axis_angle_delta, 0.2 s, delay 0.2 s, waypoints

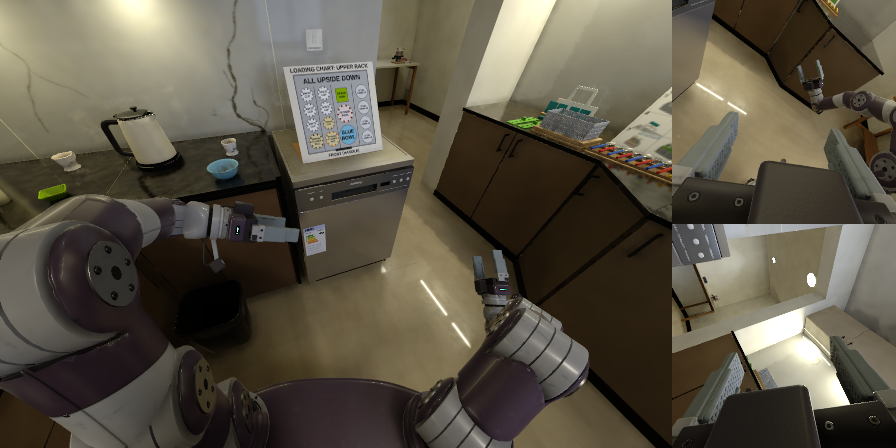R 498 -507 763, 88 -4 47, -47 1 89, 94. L 394 114 998, 30 -85 -42, -78 -47 40, 94. Base. Head 0 43. Camera 24 -3 1359, 73 0 -68, 0 -100 0

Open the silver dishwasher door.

right position: 0.0 0.0 0.0
left position: 0.0 0.1 0.0; rotation: 0.00 -0.76 0.65 0.2
base: 6.4 9.2 3.7
head: 0.7 -0.2
